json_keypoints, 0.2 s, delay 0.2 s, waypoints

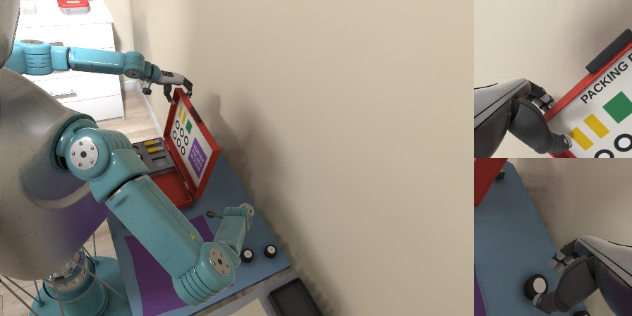R 306 -513 60, 0 0 -100, 99 -17 0, 54, tips 15 12 124, 21 81 125, 4 82 125. L 602 -125 265, 23 -20 -95, -71 64 -31, 50, tips 15 -14 124, 21 -79 125, 4 -80 125. Base. Camera -271 -560 986, 68 13 -72, 34 -93 16
{"right": {"points": [306.1, -513.3, 180.3, 269.9, -506.9, 60.3, 342.9, -519.4, 60.4], "thumb": [15.1, 12.4, 124.2], "index": [21.1, 81.1, 125.4], "middle": [4.2, 81.8, 125.1]}, "left": {"points": [574.5, -100.3, 379.2, 577.4, -102.5, 254.2, 627.1, -147.2, 275.9], "thumb": [14.6, -14.0, 124.5], "index": [21.1, -79.2, 125.4], "middle": [4.1, -79.5, 125.2]}, "base": [0.0, 0.0, 0.000]}

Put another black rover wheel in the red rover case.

{"right": {"points": [305.4, -512.9, 173.4, 269.2, -506.8, 53.3, 342.4, -519.4, 53.5], "thumb": [15.2, 12.6, 124.2], "index": [21.2, 80.7, 125.4], "middle": [4.2, 81.6, 125.0]}, "left": {"points": [574.2, -100.1, 379.7, 577.0, -102.1, 254.8, 626.8, -146.1, 276.1], "thumb": [14.3, -14.6, 124.4], "index": [21.0, -78.7, 125.5], "middle": [4.2, -79.3, 125.1]}, "base": [0.1, 0.1, 0.000]}
